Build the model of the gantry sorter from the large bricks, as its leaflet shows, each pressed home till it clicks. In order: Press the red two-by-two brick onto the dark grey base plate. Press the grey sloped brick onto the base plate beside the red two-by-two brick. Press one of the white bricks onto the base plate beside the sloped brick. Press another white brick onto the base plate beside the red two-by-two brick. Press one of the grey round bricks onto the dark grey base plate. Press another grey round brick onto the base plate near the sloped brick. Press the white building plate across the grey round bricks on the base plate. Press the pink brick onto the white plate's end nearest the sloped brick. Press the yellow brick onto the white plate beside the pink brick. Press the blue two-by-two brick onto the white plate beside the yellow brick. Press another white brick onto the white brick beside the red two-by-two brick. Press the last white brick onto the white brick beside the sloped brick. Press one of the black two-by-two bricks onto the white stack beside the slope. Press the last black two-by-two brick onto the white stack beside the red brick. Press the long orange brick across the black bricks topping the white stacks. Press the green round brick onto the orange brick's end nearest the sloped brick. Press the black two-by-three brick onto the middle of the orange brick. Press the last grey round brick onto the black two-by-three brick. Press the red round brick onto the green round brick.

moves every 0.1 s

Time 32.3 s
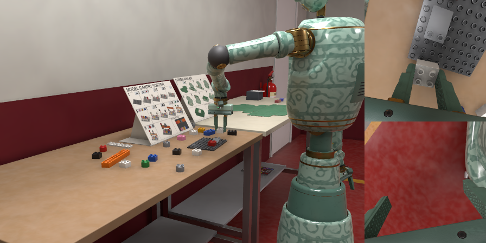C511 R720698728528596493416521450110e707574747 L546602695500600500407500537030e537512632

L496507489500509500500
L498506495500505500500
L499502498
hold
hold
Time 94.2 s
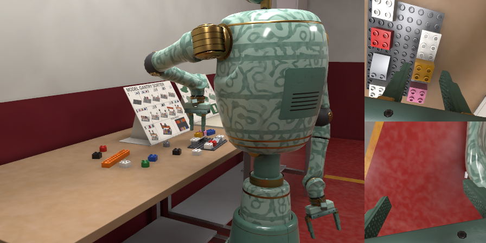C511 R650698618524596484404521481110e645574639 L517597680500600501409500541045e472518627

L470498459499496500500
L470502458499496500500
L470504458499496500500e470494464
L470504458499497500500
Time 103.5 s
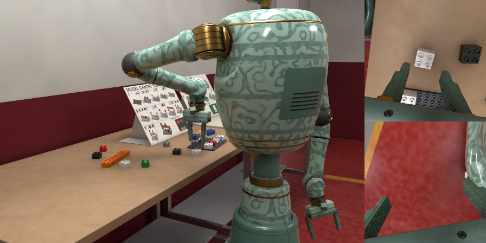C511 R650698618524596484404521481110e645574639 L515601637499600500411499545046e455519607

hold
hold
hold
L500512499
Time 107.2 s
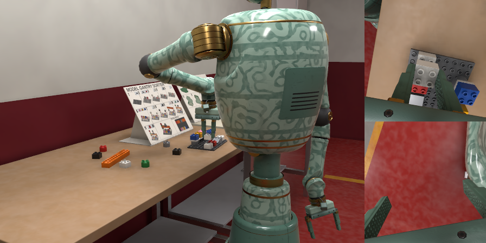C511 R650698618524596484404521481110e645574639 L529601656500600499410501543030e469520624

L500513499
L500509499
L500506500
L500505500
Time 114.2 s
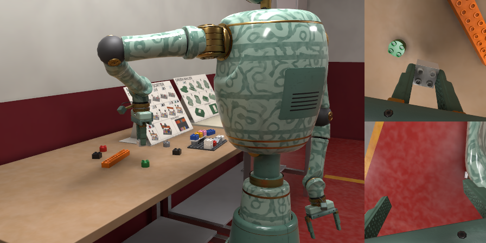C511 R650698618524596484404521481110e645574639 L461595613499600500464499593030e444505552

L540497537500532499500
L540499537500532499500
L540500538500532499500
L540499538500532500500
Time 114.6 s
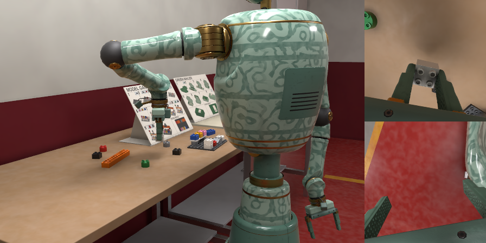C511 R650698618524596484404521481110e645574639 L478594629500600500512501599030e443509574

L540499538500531500500
L540500538501531500500e514504556
L539500538501532499500
L539499538500532499500
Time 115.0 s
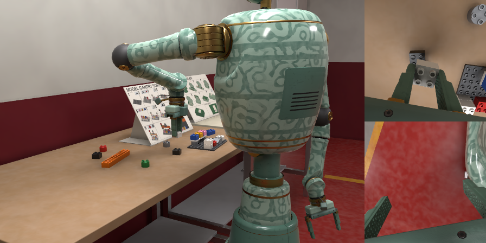C511 R650698618524596484404521481110e645574639 L496594646499600500556501583030e449511599

L539499538500532500500
L539500538501531500500
L539500538501531499500
L540500537501532499500
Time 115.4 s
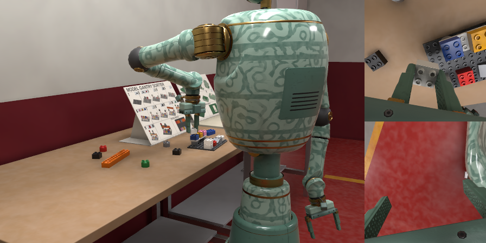C511 R650698618524596484404521481110e645574639 L513594662499600499588501547030e462514618

L539499538501532500500
L539499538501532500500
L539499538501531499500
L538500538501531499500
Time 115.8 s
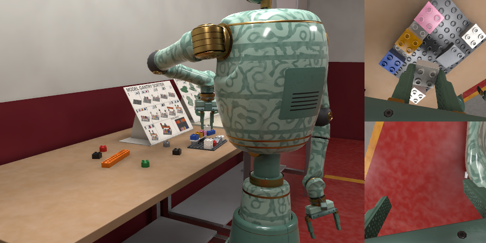C511 R650698618524596484404521481110e645574639 L529594676499600499600501507030e479518633

L536502536501529500500
L532504532501526500500
L523510523501520500500
L513515514501514500500
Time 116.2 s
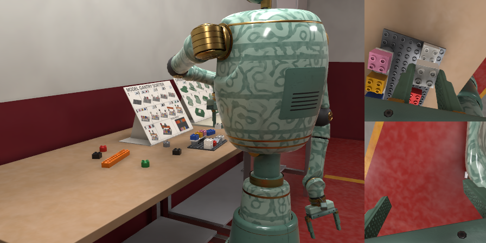C511 R650698618524596484404521481110e645574639 L544595690500600499594500466030e497522640

L504512506
hold
L498501500501500500500
L499500500
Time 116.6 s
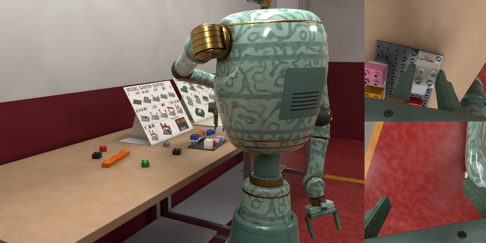C511 R650698618524596484404521481110e645574639 L546599693499600500591501458030e500525640

hold
hold
hold
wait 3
L499506500
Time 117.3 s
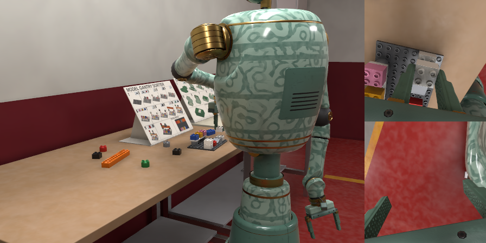C511 R650698618524596484404521481110e645574639 L546599693499600500591501458030e500525640

L500512499
L501512499
L500508499
L500506499
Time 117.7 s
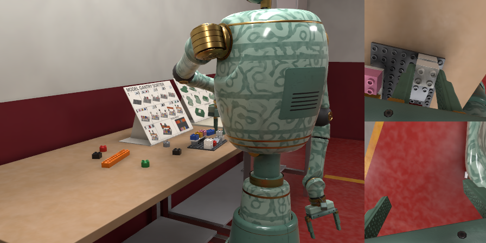C511 R650698618524596484404521481110e645574639 L546604693499600500591501458030e502527639

L500504500
L500505500
L500508500
L500509500
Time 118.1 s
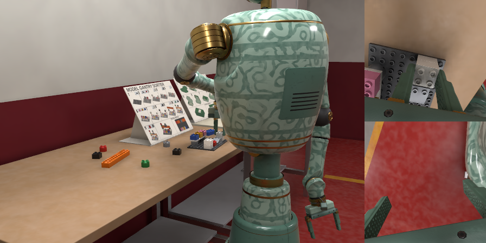C511 R650698618524596484404521481110e645574639 L546605693499600501591501458030e502528639

L500509500
L499509500500499500500
hold
L499505500
L499502500
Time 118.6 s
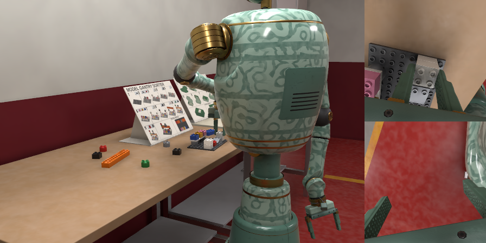C511 R650698617524596484404521481110e645574639 L546605693500600501591501458030e502528639

L500501500
L500501499500500500500
hold
hold
L500501500500500500510
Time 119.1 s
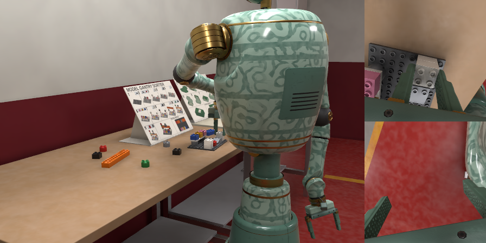C511 R650698618524596484404521481110e645574639 L546605693500600501591501458030e502528639

hold
L499501500500500500512
hold
hold
hold
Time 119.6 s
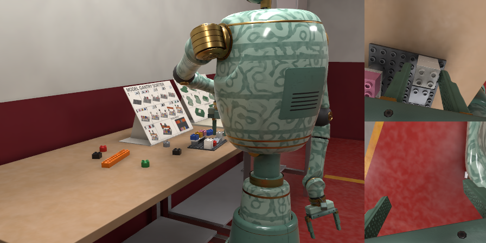C511 R650698618524596484404521481110e645574639 L546606693500600501591501458042e502529639

hold
L498483498500498500503
L493468496500495500500e481478503
L477469489500489500500
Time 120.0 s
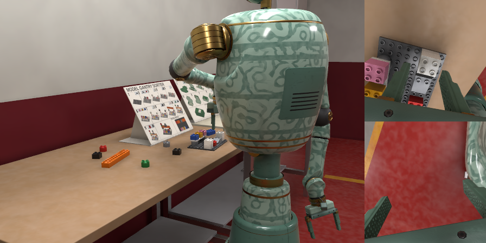C511 R650698618524596484404521481110e645574639 L545599692500600501592501461045e498524640

L461478480499484500500
L451487475499481500500
L449494475499480500500
L449497474499480500500
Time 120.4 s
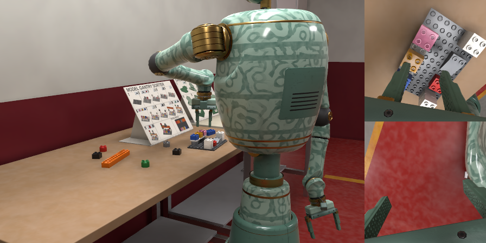C511 R650698618524596484404521481110e645574639 L523593682499600501600501490045e478518632

L449499474499480500500
L448500474499480500500
L448500474499481500500
L449500474500481500500e469491464
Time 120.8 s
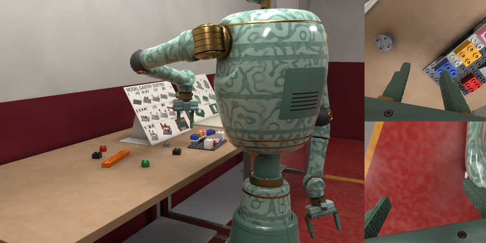C511 R650698618524596484404521481110e645574639 L501593671500600501598500519045e461516618

L449500474500480500500
L450499475499481500500
L450500475499481500500
L450500475499481500500
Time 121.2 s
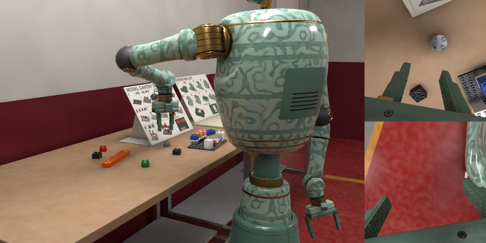C511 R650698618524596484404521481110e645574639 L479593661500600500588500547045e450513601

L450500474500481500500
L449499474500481500500
L450500475500481500500
L450500476499481501500
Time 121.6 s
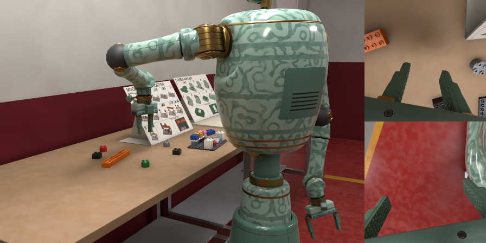C511 R650698618524596484404521481110e645574639 L457593650500600500572500570045e445511585

L449500475499480501500
L450500475500481500500
L450500475500481500500e497493480
L450502475500481500500
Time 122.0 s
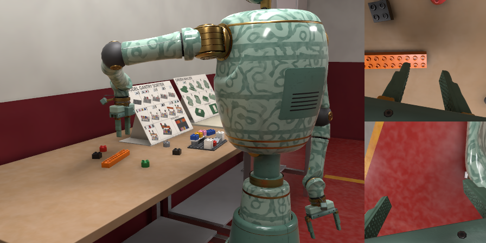C511 R650698618524596484404521481110e645574639 L435593639500600500549500587045e443509574

L450503476500481501500
L452508476500482501500
L456512478500482501500
L468517484500485500500
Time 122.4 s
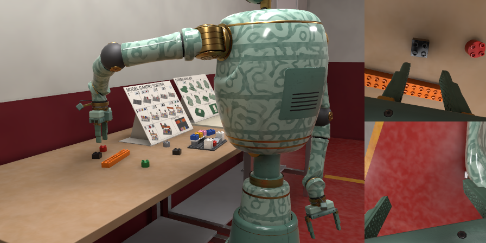C511 R650698618524596484404521481110e645574640 L415597630500600500523500597045e443510570

L480520491500489500500
L491514496500494501500
hold
hold
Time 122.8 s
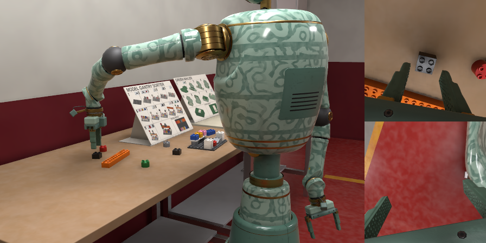C511 R650698618524596484404521481110e645574640 L411602628500600500515500599045e443513572

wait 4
L501500500
hold
hold
hold
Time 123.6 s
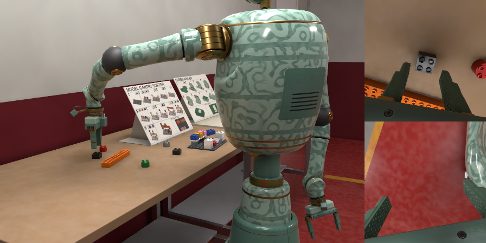C511 R650698618524596484404521481110e645574639 L411602628500600500516500599045e443513572

L500512500
L500524501500501500500
L500525501
L500517500
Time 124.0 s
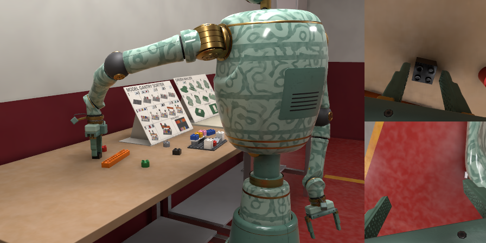C511 R650698618524596484404521481110e645574640 L411611628500600500516500599045e445517576

L501509499
hold
hold
L499499500500500500473
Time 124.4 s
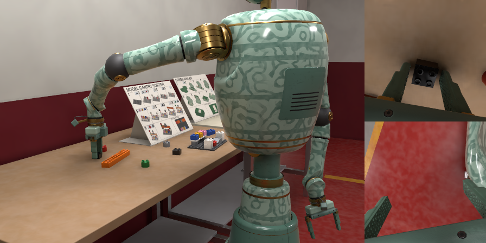C511 R650698618524596484404521481110e645574640 L411612628500600500516500599045e445519576

hold
hold
hold
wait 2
L502484500500503500500
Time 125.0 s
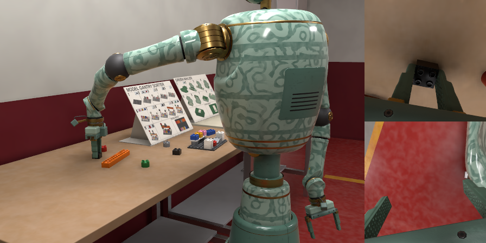C511 R650698618524596484404521481110e645574640 L411612628500600500517500599030e445519576

L505467502500507500500
L515459507500512500500e494476487
L526460513500516499500
L536467518499518499500
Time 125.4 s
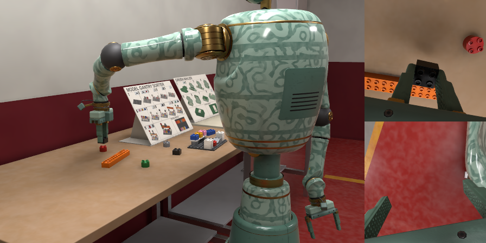C511 R650698618524596484404521481110e645574639 L419595632499600501536500593030e443510571

L542477520499518499500
L547485523500518499500
L549490524500518499500
L549495524500518499500
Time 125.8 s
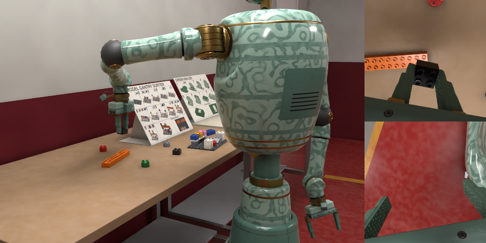C511 R650698618524596484404521481110e645574640 L439589642500600500559500581030e443508573

L549497524500518500500e502500523
L549499524500518500500e503500527
L550499524500518499500
L549500523500518499500
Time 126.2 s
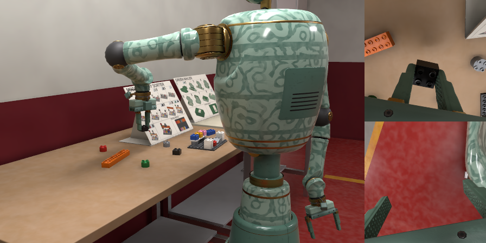C511 R650698618524596484404521481110e645574639 L460589652500600500579500562030e444509584

L548500524500518500500
L548500524500517500500
L549500524500517499500
L549499523500518499500
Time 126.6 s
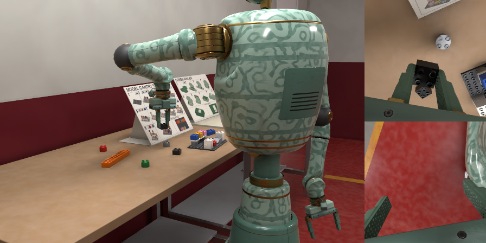C511 R650698618524596484404521481110e645574639 L481589662500600499592500539030e449511599

L549499523501518500500e519502538
L548500524501518500500
L548500524500518500500
L548499524500518499500
